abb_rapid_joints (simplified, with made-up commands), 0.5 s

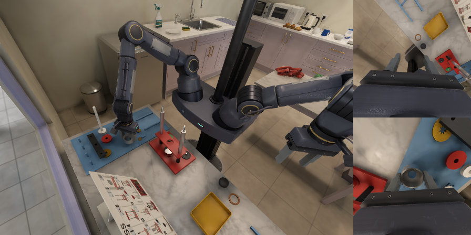R joints 7 56 10 96 -49 39 9, 491 -167 59, 0 0 -100, 51 -86 0, 58. L joints -56 -39 -53 107 -50 99 43, 253 441 365, 0 0 -100, 65 -76 0, 63. Torso joints 590. Base. Camera 713 362 762, -53 -48 -70, -73 67 9
T_ROB_R: MoveAbsJ [6.7,55.5,10.4,95.9,-48.6,39.3,9.4], v10, fine, tool0;
T_ROB_R: g_MoveTo 58.4;
T_ROB_L: MoveAbsJ [-56.3,-38.6,-53.3,107.4,-50.5,98.5,43.4], v10, fine, tool0;
T_ROB_L: g_MoveTo 63.1;
Set_torso [589.7];
Set_base [0.0,0.0,0.0];

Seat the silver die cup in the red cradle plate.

T_ROB_R: MoveAbsJ [-2.7,46.0,16.2,103.6,-45.0,46.7,15.2], v300, fine, tool0;
T_ROB_R: g_MoveTo 55.0;
T_ROB_L: MoveAbsJ [-56.3,-38.6,-53.4,107.5,-50.5,98.5,43.4], v10, fine, tool0;
Set_base [0.1,0.0,0.0];
